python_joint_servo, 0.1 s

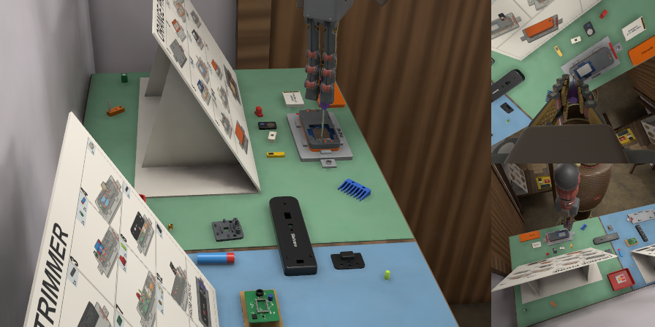R joints 44 9 35 101 0 34 -1, 380 -342 927, -1 0 -100, -69 -73 0, 14. Torso joints 246. Base. Camera 839 571 1418, -29 -80 -53, -94 33 2
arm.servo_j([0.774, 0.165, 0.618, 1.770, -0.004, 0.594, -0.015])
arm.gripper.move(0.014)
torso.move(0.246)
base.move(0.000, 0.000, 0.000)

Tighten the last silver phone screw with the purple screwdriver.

arm.servo_j([0.775, 0.162, 0.621, 1.775, 0.003, 0.588, -0.571])
arm.gripper.move(0.005)
